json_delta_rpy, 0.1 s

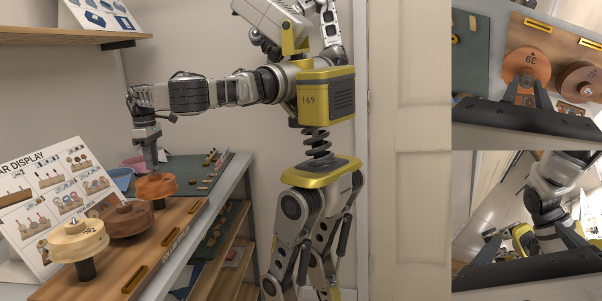R 176 -161 393, -72 -24 -64, -69 19 70, 110. L 229 475 175, 0 0 -100, -62 79 0, 31. Base. Camera -732 933 467, 76 -59 -26, -63 -77 -11

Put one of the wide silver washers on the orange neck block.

{"left": {"position": {"x": 0.2, "y": -0.1, "z": -4.0}, "grip": 0.00}}
